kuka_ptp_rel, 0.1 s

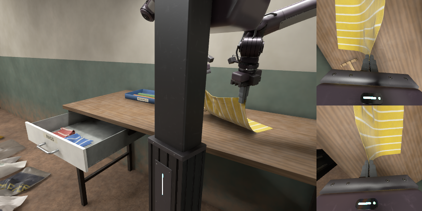R joints 80 15 -123 131 -66 -42 126, 220 -47 1012, 17 10 -98, 96 -25 14, 2. L joints 80 71 -122 133 -47 -27 34, 285 203 1011, 10 -17 -98, -96 25 -14, 2. Torso joints 946. Base. Camera -515 -378 1202, 62 73 -28, 76 -65 0

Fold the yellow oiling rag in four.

R: PTP_REL {A1 0.10, A2 0.29, A3 -0.02, A4 -0.09, A5 0.27, A6 0.11, A7 -0.50}
R: GRIP(0.0)
L: PTP_REL {A1 -0.01, A2 -0.24, A3 0.10, A4 -0.23, A5 -0.03, A6 0.13, A7 0.10}
L: GRIP(0.0)
